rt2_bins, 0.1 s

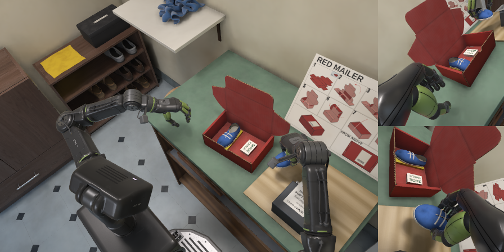R 562 -146 125, 8 -3 -100, 52 86 1, 42, tips 15 21 124, 21 79 126, 4 78 125, -12 74 121, -27 75 109. L 416 257 117, 16 -24 -96, -88 41 -25, 32, tips 15 -23 125, 21 -70 125, 4 -70 125, -12 -71 121, -27 -73 109. Base. Camera 82 -394 1025, 30 54 -79, 74 -66 -17

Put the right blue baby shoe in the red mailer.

0 124 137 128 129 128 142 182 128 128 128 128 128 128 128 128 128 128 128 128 128 128 128 128 128 128 128 128 128 170 128 128 128 128 128 128 128 128 128 128 128 128 128 128 128 128 128 128
